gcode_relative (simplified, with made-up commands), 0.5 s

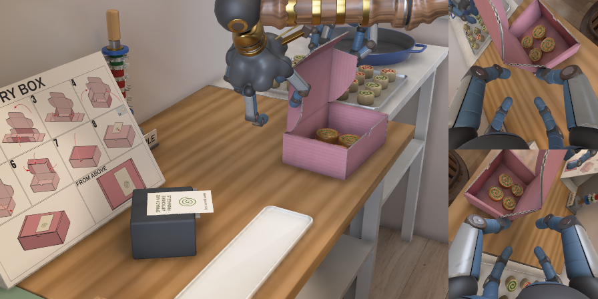R 678 -242 169, 17 60 -78, 97 -24 2, 80, tips 0 -49 179, 49 0 178, 0 50 179, -50 0 179. L 697 66 169, 6 -62 -79, -100 -6 -3, 80, tips 0 49 179, 50 0 179, 0 -50 179, -50 0 179. Base. Camera 158 1192 647, 45 -78 -43, -87 -50 -1

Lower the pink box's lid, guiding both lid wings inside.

T1 G91 G1 X-20.1 Y35.5 Z-7.0 A0.2 B-3.8 C5.7 S80.4
T2 G91 G1 X-22.6 Y-31.7 Z-7.8 A-1.2 B-3.4 C-3.7 S80.3
